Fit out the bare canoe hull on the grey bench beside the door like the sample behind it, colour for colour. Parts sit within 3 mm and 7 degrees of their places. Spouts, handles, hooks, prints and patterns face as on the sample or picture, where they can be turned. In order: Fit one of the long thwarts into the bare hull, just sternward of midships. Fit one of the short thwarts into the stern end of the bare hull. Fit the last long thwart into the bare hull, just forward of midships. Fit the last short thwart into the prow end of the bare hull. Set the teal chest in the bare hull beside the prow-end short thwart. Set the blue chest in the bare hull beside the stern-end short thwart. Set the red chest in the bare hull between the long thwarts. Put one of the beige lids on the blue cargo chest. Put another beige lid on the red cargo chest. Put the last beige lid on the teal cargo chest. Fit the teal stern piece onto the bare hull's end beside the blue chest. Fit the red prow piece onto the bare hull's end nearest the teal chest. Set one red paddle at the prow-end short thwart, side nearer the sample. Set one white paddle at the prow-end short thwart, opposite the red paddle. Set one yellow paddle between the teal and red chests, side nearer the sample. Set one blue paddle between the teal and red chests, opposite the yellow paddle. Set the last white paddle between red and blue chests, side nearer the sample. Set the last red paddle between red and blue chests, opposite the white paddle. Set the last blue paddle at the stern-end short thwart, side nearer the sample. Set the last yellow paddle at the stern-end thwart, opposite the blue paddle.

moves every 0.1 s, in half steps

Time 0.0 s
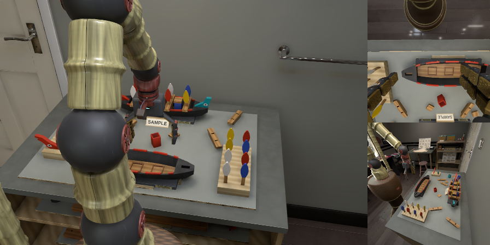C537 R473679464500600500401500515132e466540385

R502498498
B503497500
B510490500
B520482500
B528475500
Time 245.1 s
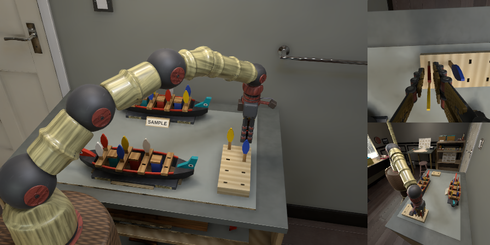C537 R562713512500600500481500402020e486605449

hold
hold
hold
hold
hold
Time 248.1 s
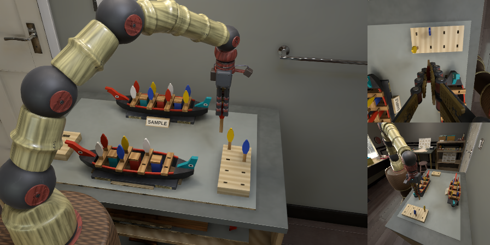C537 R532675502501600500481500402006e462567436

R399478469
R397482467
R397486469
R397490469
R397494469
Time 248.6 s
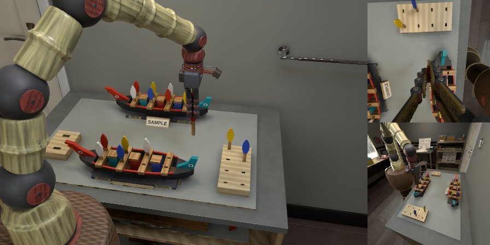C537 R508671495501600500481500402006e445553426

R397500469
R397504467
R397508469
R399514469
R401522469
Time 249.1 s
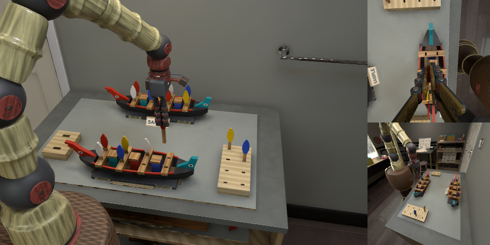C537 R478675486501600500481500402006e430546416

R405530471
R417540475
R433546478
R457550485
R480548493
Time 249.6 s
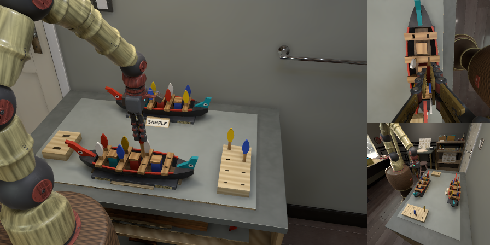C537 R460687481500600499481499402006e423546414

R494540496
R500528498
R500512496
R500500496
hold
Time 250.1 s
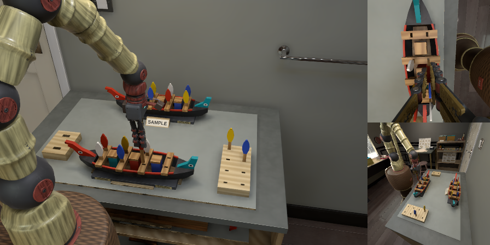C537 R460692480500600500481500402006e425548417

hold
hold
hold
hold
R500498498
R502498498
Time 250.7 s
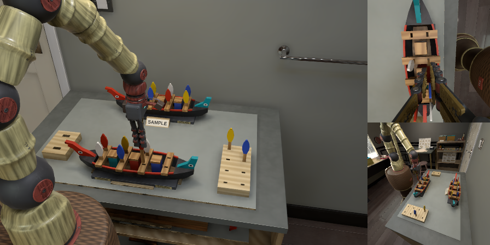C537 R460693481500600500481500402006e425548417

hold
hold
hold
R498500498
R498502498
R498506498
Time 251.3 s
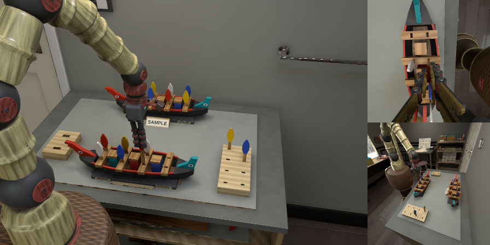C537 R460693481500600500481500402006e425548418

R500508498
R500508496
R500508496
R498508498
R498508498
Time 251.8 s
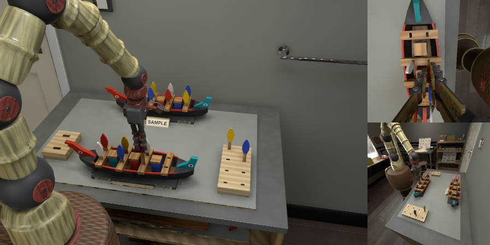C537 R460696481500600500481500402006e426549419

R500508498
R500508498
R500508498
R500508498
R498508498
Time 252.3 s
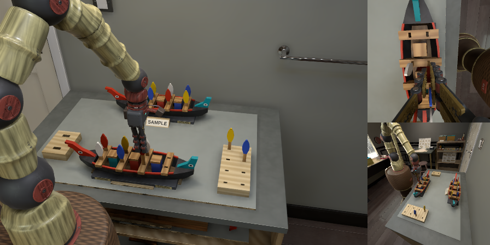C537 R460699481500600500481499402006e427551421

R498508498
R500508498
R500508498
R500508498
R498508496
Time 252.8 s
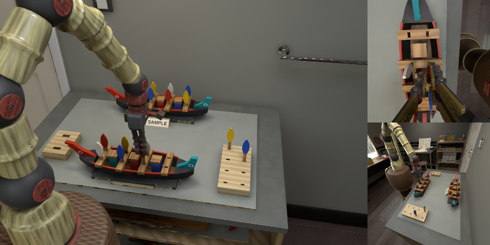C537 R460702481500600500481500402006e428552423

R498510496
R500510498
R500508498
R500508498
R498508498
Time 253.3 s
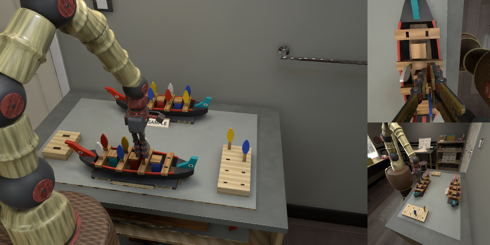C537 R460706480500600499481499402006e429553424

R498508498
R500506498
R500508498
R500506498
R498498498
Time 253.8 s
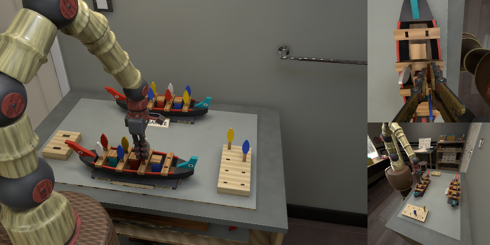C537 R460707480500600500481500402006e430554426

hold
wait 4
R500498498500500500514
hold
hold
hold
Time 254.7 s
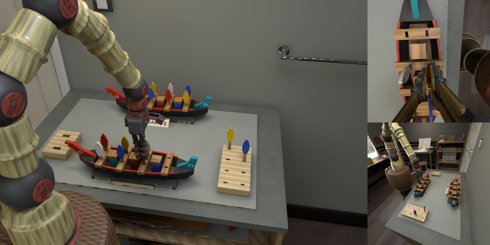C537 R460707480500600499481499402006e430554426

hold
hold
hold
hold
R498486498
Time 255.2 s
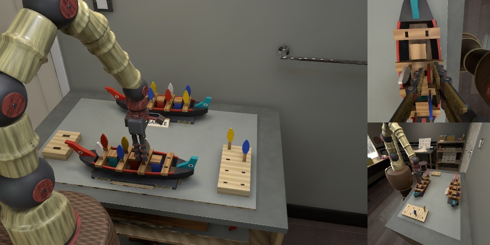C537 R460707480500600499481499402020e430554426

R498468498
R504446500
R516426499
R538424503500500500500
R570444510
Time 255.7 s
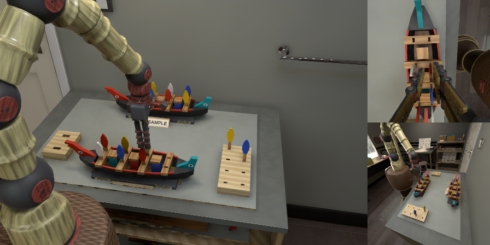C537 R466691481500600500481500402020e427549418

R596470513
R609484514
R611488514
R606490512
R604492511
